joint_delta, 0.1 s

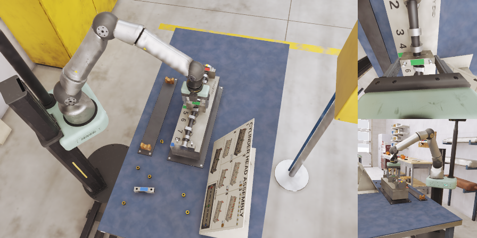R joints 11 37 -35 93 23 58 86, 485 -322 161, 0 -1 -100, 65 -76 0, 88. Torso joints 575. Base. Camera 64 -971 1347, 23 46 -86, 83 -55 -7

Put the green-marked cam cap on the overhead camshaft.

R500501500500501499500511 B500500500
